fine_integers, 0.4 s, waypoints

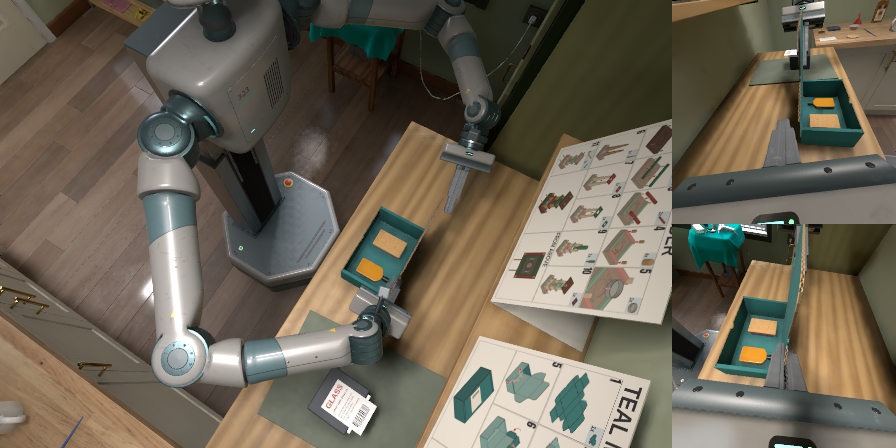R 620 -184 1058, -1 71 -71, 100 0 -1, 2. L 646 71 1063, 18 -83 -53, -98 -21 0, 0. Base. Camera 619 -446 2053, -20 30 -93, 85 52 -1
62043,-18361,105821,-17620,-17555,-7197,246,64615,7124,106280,18021,-14538,9942,0,0,0,0

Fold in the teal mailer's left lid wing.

62084,-18325,105817,-17649,-17542,-7223,0,61148,4131,106267,17216,-15191,9484,3636,16,-3,0
